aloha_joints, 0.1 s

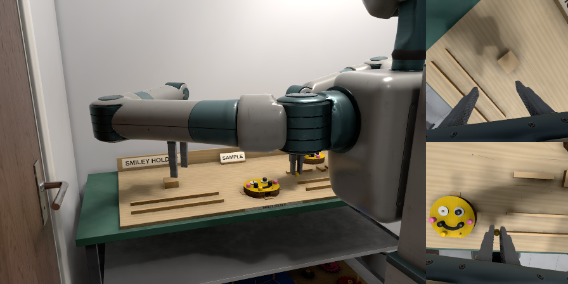R joints 97 19 -101 118 92 -80 -72, 473 -20 900, -1 -1 -100, -17 -98 1, 13. L joints 87 57 -86 102 89 -92 -80, 597 366 917, -1 0 -100, 82 -57 0, 90. Torso joints 662. Base. Camera -504 631 1334, 91 -32 -28, -34 -94 -1
[1.521, 0.989, -1.494, 1.774, 1.553, -1.611, -1.391, 0.70, 1.696, 0.338, -1.763, 2.058, 1.612, -1.391, -1.264, 0.10, 0.662, 0.000, 0.000, 0.000]

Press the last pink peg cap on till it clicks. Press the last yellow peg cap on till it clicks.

[1.522, 0.994, -1.494, 1.758, 1.544, -1.611, -1.412, 0.70, 1.681, 0.159, -1.737, 1.949, 1.617, -1.397, -1.164, 0.00, 0.662, 0.000, 0.000, 0.000]
